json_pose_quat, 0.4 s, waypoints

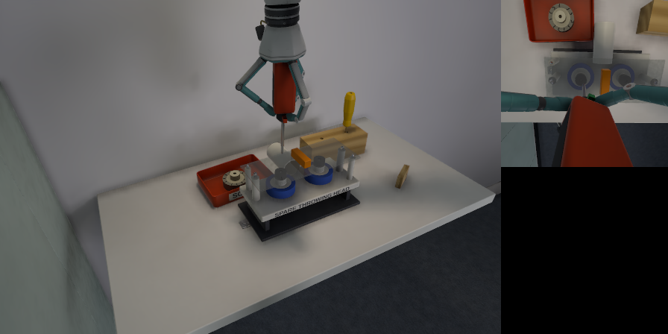R 427 -400 245, -1 -2 -100, -96 -29 2, 25, tips 0 -18 165, 17 9 167, -15 12 167. Base. Camera 260 207 586, 31 -75 -58, -94 -35 -4
{"arm": {"position": [0.427, -0.400, 0.245], "rotation": [0.014, 0.803, -0.596, 0.002], "gripper": 0.025, "thumb": [0.000, -0.018, 0.165], "index": [0.017, 0.009, 0.167], "middle": [-0.015, 0.012, 0.167]}, "base": [0.000, 0.000, 0.000]}

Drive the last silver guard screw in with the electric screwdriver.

{"arm": {"position": [0.475, -0.351, 0.232], "rotation": [0.010, 0.803, -0.595, -0.005], "gripper": 0.011, "thumb": [0.000, 0.006, 0.150], "index": [-0.011, -0.007, 0.146], "middle": [0.012, -0.006, 0.146]}}
